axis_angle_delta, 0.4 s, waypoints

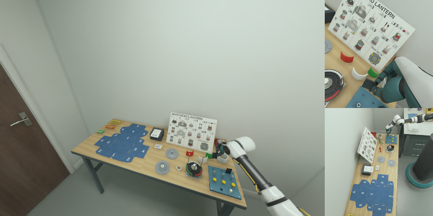R 496 -488 996, 6 16 -99, 94 -33 0, 0, tips 15 37 124, 16 57 125, 6 45 66, -10 42 58, -22 41 53. Base. Head -12 27. Camera 80 -26 1592, 87 -18 -45, -21 -98 0

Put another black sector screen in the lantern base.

position: 2.1 7.6 2.6; rotation: 0.03 0.02 1.00 11.7; thumb: 0.1 0.6 -0.2; index: 0.0 -0.5 -0.2; middle: 0.0 0.0 -0.2; ring: -0.1 0.1 -0.2; little: 0.0 0.0 -0.1
base: 0.0 0.0 0.0
